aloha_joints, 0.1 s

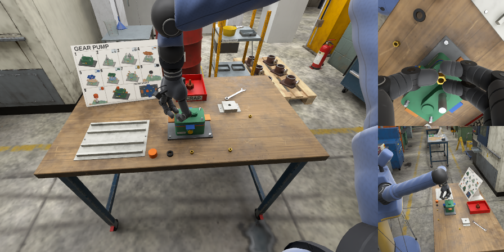R joints 119 28 -115 118 -69 18 145, 660 -80 119, 0 0 -100, 85 53 0, 3, tips 0 -15 159, 15 8 159, -15 13 161. Torso joints 648. Base. Head -12 45. Camera 137 -21 586, 69 -15 -71, -21 -98 0
[2.083, 0.489, -2.007, 2.056, -1.205, 0.307, 2.539, 0.02, 0.000, -0.015, 0.159, 0.015, 0.008, 0.159, -0.015, 0.013, 0.161, 0.648, 0.000, 0.000, 0.000, -0.213, 0.779]

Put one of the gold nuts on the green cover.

[2.074, 0.492, -2.012, 2.065, -1.191, 0.285, 2.554, 0.00, 0.000, -0.012, 0.157, 0.015, 0.008, 0.159, -0.015, 0.009, 0.158, 0.648, 0.000, 0.000, 0.001, -0.213, 0.779]
